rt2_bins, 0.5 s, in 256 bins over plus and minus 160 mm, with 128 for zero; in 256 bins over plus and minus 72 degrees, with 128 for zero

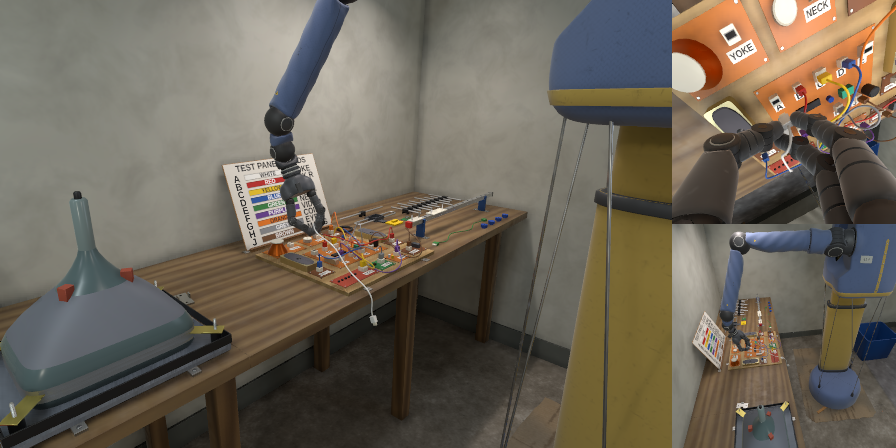R 223 -844 827, -18 34 -92, -90 32 30, 0, tips 0 -12 175, 15 17 179, -15 -2 173. Base. Camera 953 210 1232, -59 -75 -29, -79 61 0

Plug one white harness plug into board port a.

0 129 125 116 129 129 128 255 128 128 128 128 128 128 128 128 128 128 128 128
